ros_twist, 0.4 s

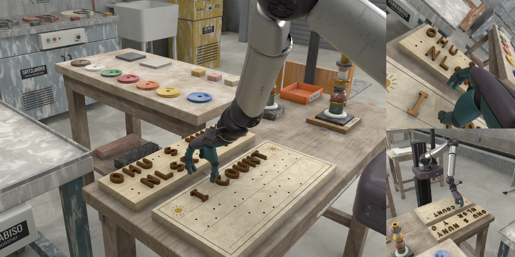R 551 108 68, 0 0 -100, 100 10 0, 55, tips 15 12 124, 24 82 125, 6 82 125, -10 41 65, -22 39 58. Base. Camera -52 713 601, 66 -62 -43, -68 -73 1

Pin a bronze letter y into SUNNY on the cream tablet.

twist: {linear: {x: 0.127, y: -0.185, z: 0.000}, angular: {x: 0.00, y: 0.00, z: 0.00}}
gripper: {position: 0.055}
thumb: {thumb_x: 0.000, thumb_y: 0.000, thumb_z: 0.000}
index: {index_x: 0.000, index_y: 0.000, index_z: 0.000}
middle: {middle_x: 0.000, middle_y: 0.000, middle_z: 0.000}
ring: {ring_x: 0.000, ring_y: 0.000, ring_z: 0.000}
little: {little_x: 0.000, little_y: 0.000, little_z: 0.000}
cmd_vel: {linear: {x: 0.000, y: 0.000}, angular: {z: 0.000}}
